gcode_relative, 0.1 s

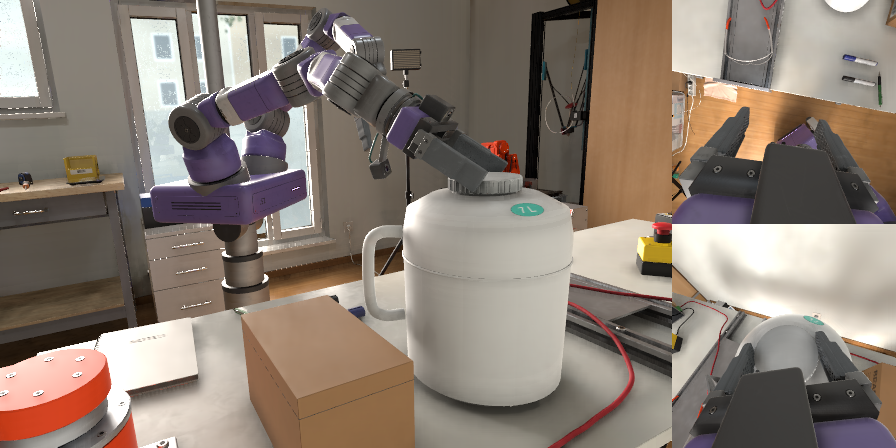R 700 -525 1064, 81 -21 -54, -25 -97 0, 87. L 478 -94 1081, 24 -24 -94, -70 -71 0, 94. Camera 711 -1111 1134, -33 92 -22, 94 33 -5

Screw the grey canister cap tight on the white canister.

T1 G91 G1 X-0.7 Y-0.2 Z-0.1 A-0.1 B0.0 C-6.0 S75.0
T2 G91 G1 X0.0 Y0.1 Z0.0
